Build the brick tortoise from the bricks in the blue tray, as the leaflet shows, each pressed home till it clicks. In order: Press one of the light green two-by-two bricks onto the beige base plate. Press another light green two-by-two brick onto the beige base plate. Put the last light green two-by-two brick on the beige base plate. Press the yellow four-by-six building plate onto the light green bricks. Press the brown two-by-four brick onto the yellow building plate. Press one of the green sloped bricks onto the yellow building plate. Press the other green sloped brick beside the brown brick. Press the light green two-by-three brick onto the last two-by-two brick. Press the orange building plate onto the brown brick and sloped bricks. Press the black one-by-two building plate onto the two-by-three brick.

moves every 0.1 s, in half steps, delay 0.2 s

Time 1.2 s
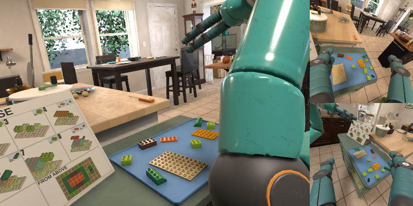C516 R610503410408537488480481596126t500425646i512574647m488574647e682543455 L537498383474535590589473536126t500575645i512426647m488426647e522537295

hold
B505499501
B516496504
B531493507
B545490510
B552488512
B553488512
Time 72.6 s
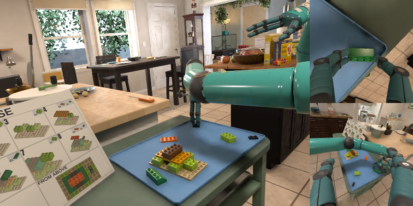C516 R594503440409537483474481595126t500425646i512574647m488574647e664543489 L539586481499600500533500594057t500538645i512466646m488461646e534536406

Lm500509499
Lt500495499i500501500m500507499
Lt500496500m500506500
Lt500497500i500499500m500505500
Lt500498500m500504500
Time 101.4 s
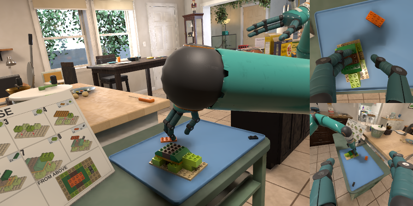C516 R594503440409537483474481595126t500425646i512574647m488574647e664543489 L513572419472592527589515543044t500531645i512470646m488470646e511518333

L476508587465538482500
L479514581462530477500
L481524574466524478500
L486534550477516484500
L493540521489508493500
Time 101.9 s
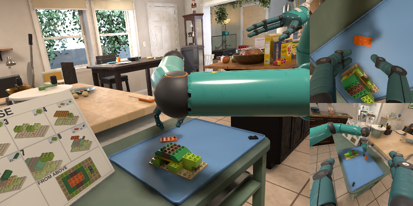C516 R594503440409537483474481595126t500425646i512574647m488574647e664543489 L507574443492599507600508505044t500531645i512470646m488470646e511529368

L495532503
L496516499502500500500
L498506500
hold
hold
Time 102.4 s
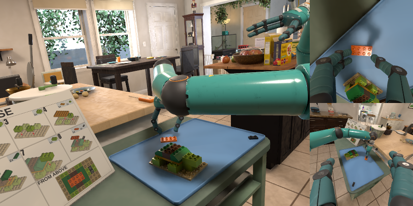C516 R594503440409537483474481595126t500425646i512574647m488574647e664543489 L505581447498600500600502499044t500531645i512470646m488470646e513532373

L500514500
L498528500
L498530500
L500524500
L502518500
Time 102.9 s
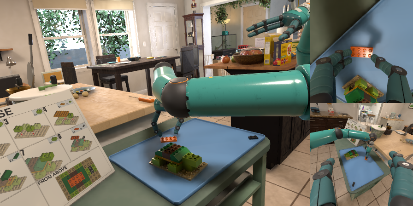C516 R594503440409537483474481595126t500425646i512574647m488574647e664543489 L505585447498600500600502499044t500531645i512470646m488470646e513534373

L500510500
L500506500
hold
Li500500501m500500501
hold
Lt500496501i500499501m500499501
Lt500495500m500499500
L500504500
Lt500494500
L498504500
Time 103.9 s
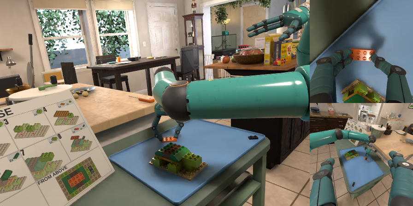C516 R594503440409537483474481595126t500425646i512574647m488574647e664543489 L505588447498600500600502499043t500529646i512468647m488469646e513535373

hold
Lt500493499
L498504500t500493499
L498496500t500493499i500501499
L498484498500502500500t500493499
L498468498503504503500t500493498i500506499m500505500
L501454494510508509500t500494498i500507499m500506499
L502442482519516517500t500494498i500508499m500507499
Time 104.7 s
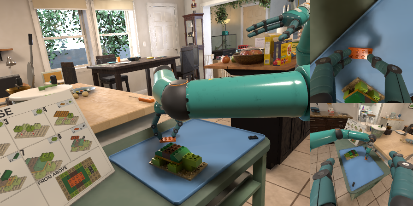C516 R594503440409537483474481595126t500425646i512574647m488574647e664543489 L505584447497600501600503497034t500521645i512469646m488469647e513533372

L501438467527522525500t500497501i500504500m500505500
L504448448526530531500i500503501m500504501
L506460430520536531500t500499502i500503501m500503501
L505472413502542525500t500496500i500504500m500504500
L506482403486546515500t500495500i500505500m500505500
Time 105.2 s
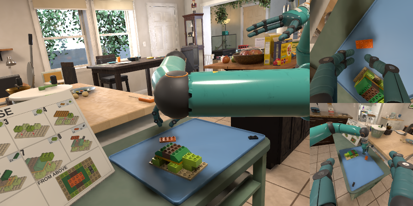C516 R594503440409537482474481595126t500425646i512574647m488574647e664543489 L506570436477594524593529478022t500516645i512476647m488476647e509524348

L502490408474544498500t500495500i500505500m500505500
L498498418467538484500t500496500i500505500m500505500
L498502426467530474500t500495500i500505500m500505500
L499506432471524473500t500495500i500505500m500505500
L499514449480516479500i500505500m500505500
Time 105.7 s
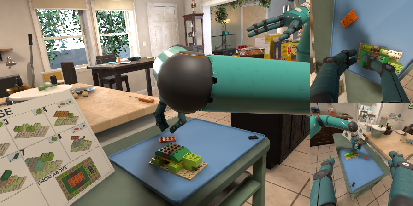C516 R594503440409537483474481595126t500425646i512574647m488574647e664543489 L507568412488599511578516440009t500509645i512483646m488483647e512516331

L499520469488508489500i500505500m500505500
L499518487i500505500m500505500
L499514496i500505500m500505500
L500508500500500500500i500505500m500505500
L500504500i500505500m500505500
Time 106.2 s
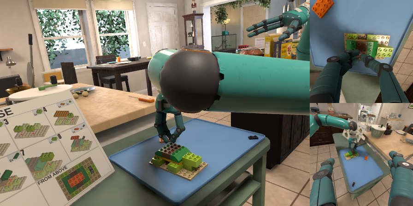C516 R594503440409537483474481595126t500425646i512574647m488574647e664543489 L507572404498600502574502433000t500505645i512490647m488490647e513515329

L500504500t500497499i500503499m500503499
Lt500485492i500511494m500511494
Lt500475484i500519489m500519489
Lt500475483i500520489m500520489
Lt500483489i500514493m500514493
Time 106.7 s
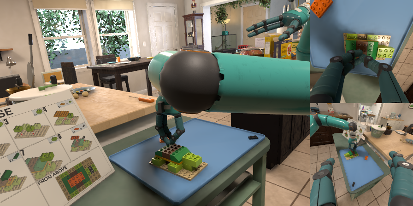C516 R594503440409537483474481595126t500425646i512574647m488574647e664543489 L507573404499600502574502433000t500501643i512496645m488496645e513515329

Lt500490494i500508496m500508496
Lt500497498i500502499m500503499
Lt500503501i500498501m500498501
L502500502t500503501i500497501m500497501
L500496518505496505500t500509502i500492502m500492502
L500492537511490513500t500521502i500482502m500482502e497498514
L504492556524480522500t500526501i500476501m500479501
L504494573533468528500t500523500i500480500m500480500
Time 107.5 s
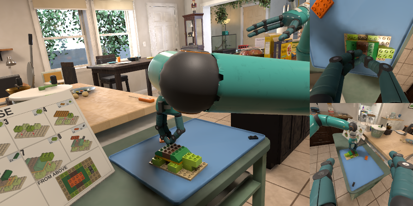C516 R594503440409537483474481595126t500425646i512574647m488574647e664543489 L507572407496600504575506435000t500506644i512491646m488491646e512516330

L501496584534458520500t500513500
L499496594532450505500i500495500
L496500598516448485500m500498500
L494506597496450470500
L495518585479458466500i500501500
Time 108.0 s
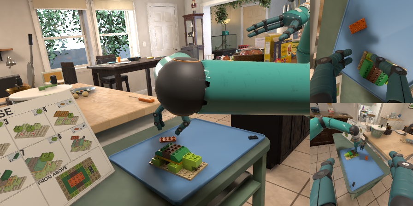C516 R594503440409537483474481595126t500425646i512574647m488574647e665543489 L506571429476594524591530471045t500532645i512469647m488469647e509522344

L496528571470468469500
L498536547476480478500
L499542520486490491500
L497534503495496497500
L498520500
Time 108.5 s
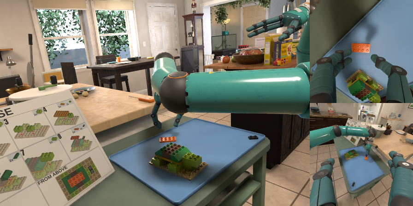C516 R594503441409537483474481595126t500425646i512574647m488574647e665543489 L506577447498600501600502497045t500532645i512470647m488469647e513531373

hold
L500502500
hold
hold
L494514499
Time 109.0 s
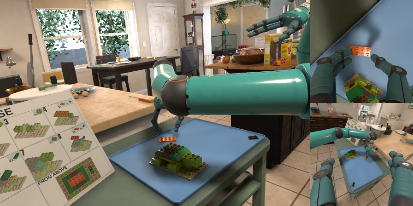C516 R594503440409537483474481595126t500425646i512574647m488574647e665543489 L506581447499600500600501498045t500532645i512470647m488469647e513532373

L492528500500502502500
L494532499
L498526500
L500518500
L500510500
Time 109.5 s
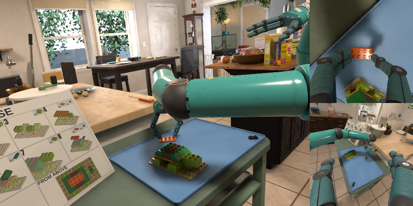C516 R594503440409537483474481595126t500425646i512574647m488574647e665543489 L504587447498600500600502497045t500532645i512470647m488469647e513534373

L500506500t500499500
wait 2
Lt500495500
L500502500
Lt500495500
Lt500494500
hold
Lt500494500
Lt500493500
L500502500t500493499
Lt500492499
L498500500t500492499
Lt500492498i500506499m500506499
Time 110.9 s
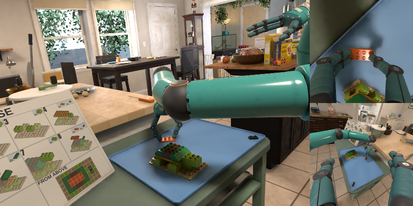C516 R594503440409537483474481595126t500425646i512574647m488574647e665543489 L505587447498600500600502497041t500526647i512469647m488468647e513535373

L498498500t500492497i500507498m500507498
L498496500t500492496i500508498m500508498
L500492500t500491496i500509498
L500490500t500489496m500509498
L500488500i500510498
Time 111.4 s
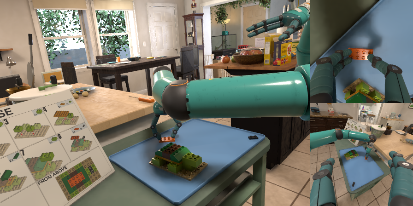C516 R594503440409537483474481595126t500425646i512574647m488574647e665543489 L504587447498600500600502498037t500524646i512469647m488469647e513534373

L500486500t500487496m500510498
L500488500
L500490500t500486496i500512498m500511498
L500494500t500485495i500512497m500512497
L500496500
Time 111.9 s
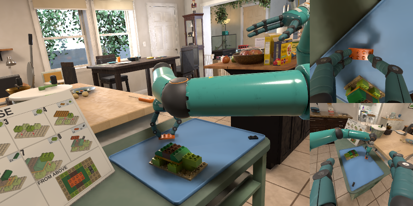C516 R594503440409537483474481595126t500425646i512574647m488574647e665543489 L504583447498600500600502497037t500524645i512469647m488469647e513533373

Lt500483494i500514497m500513497
hold
Lt500481493i500515496m500515496
hold
L500498500t500480492i500517496m500516496
L500492500
L500482500t500478491i500518495m500518495
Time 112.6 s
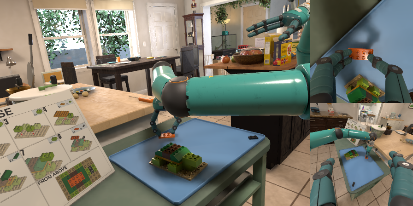C516 R594503440409537483474481595126t500425646i512574647m488574647e665543489 L504583447498600500600502498037t500523645i512469647m488469647e513533373

L501468496505504503500
L502456490510510509500t500476490i500519495m500519495
L502452474519516517500
L504454456527522525500t500475489i500521494m500520494
L506466438526530531500
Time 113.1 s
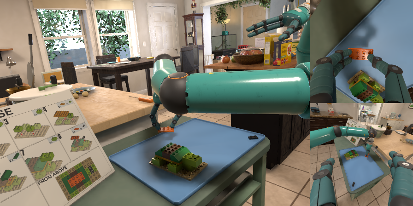C516 R594503441409537483474481595126t500425646i512574647m488574647e665543489 L504573445491599508599510491037t500523645i512469647m488469647e511528366

L507476426518536531500t500473488i500522494m500522494
L509486416503542523500
L508490410489546514500t500472487i500523493m500523493
L503496415474542498500
L501500424467536484500t500470486i500525492m500524492
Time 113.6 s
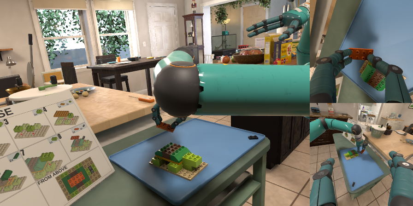C516 R594503440409537482474481595126t500425646i512574647m488574647e665543489 L506567424475594525585534460037t500523645i512469647m488469647e511518336

L501504431467530476500
L500506436471524473500t500469485i500526492m500525492
L499514451480516479500
L501520469490508490500t500468484i500527491m500527491
L501518488
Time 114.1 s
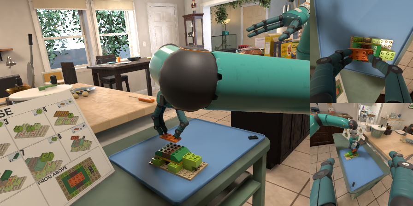C516 R594503440409537483474481595126t500425646i512574647m488574647e665543489 L507569406497600504574505433037t500523645i512469647m488469647e513515329

L500512498498500498500
L500508500
L500506500
L500504500
hold
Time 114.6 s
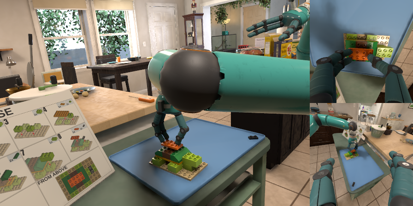C516 R594503440409537483474481595126t500425646i512574647m488574647e665543489 L507572404499600502574502433037t500523645i512469647m488469647e513515329

hold
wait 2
L500504500500500502500
L500506498
L502508498
L500510500
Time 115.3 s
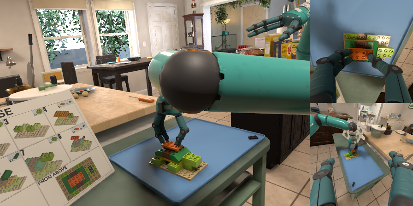C516 R594503440409537483474481595126t500425646i512574647m488574647e665543489 L507573404498600502574502433037t500523645i512469647m488469647e513515328

L500512500
L500518500
L498526500
L498532500498500500500
L498534500
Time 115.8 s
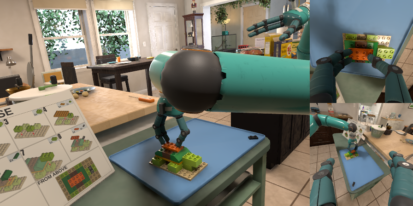C516 R595503440409537483474481595126t500425646i512574647m488574647e665543489 L507574404498600502574503433037t500523645i512469647m488469647e513515328

hold
L498534500
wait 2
L498522500
L498510500
L500502500
L500496500
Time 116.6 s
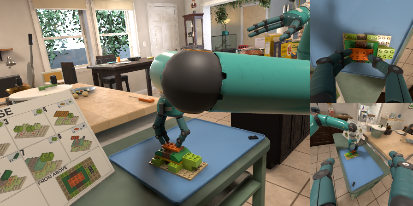C516 R594503440409537483474481595126t500425646i512574647m488574647e665543489 L507574404497600502574503433037t500524645i512470647m488470646e513515328

hold
L498496500500500498500
hold
hold
hold
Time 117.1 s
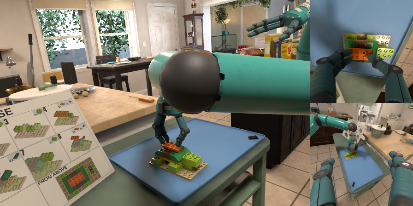C516 R594503440409537483474481595126t500425646i512574647m488574647e665543489 L507573404498600502574502433037t500524645i512470647m488470647e513515328

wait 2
L500500502
L502502502500500502500e501492504
L502506502e500496500
L500508500e500500498
L498514498
L498516498
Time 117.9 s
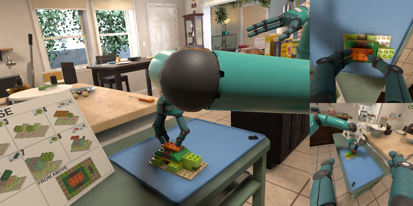C516 R594503440409537483474481595126t500425646i512574647m488574647e665543489 L507574404498600502574503433037t500524645i512470647m488470646e513515329

L498524498
L498532498
L498534498
hold
L498534500
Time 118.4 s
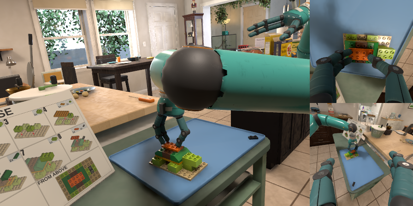C516 R595503440409537483474481595126t500425646i512574647m488574647e664543489 L507574404497600502574504433037t500523645i512469647m488469646e513515328

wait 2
L498522500
L498510500
L498502500
L498496498
L498496498500500498500
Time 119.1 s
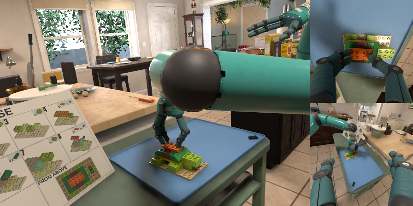C516 R594503440409537483474481595126t500425646i512574647m488574647e664543489 L507574404497600502574503433037t500523645i512469647m488469646e513515329

L500496498
L500498500
hold
hold
hold
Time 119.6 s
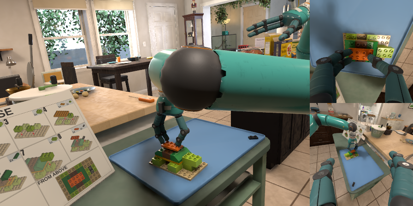C516 R594503440409537483474481595126t500425646i512574647m488574647e664543489 L507573404498600502574503433037t500523645i512469647m488469646e513514328

hold
L500502500
L502504502
L502506500500500502500
L500510500
L498512500
L498518500
L498526500
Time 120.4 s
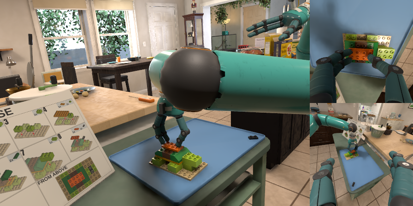C516 R594503440409537483474481595126t500425646i512574647m488574647e664543489 L507574404497600502574503433037t500524645i512469647m488469646e513515328

L498532500
L498534500
L498536500
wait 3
L498522500
L498510500
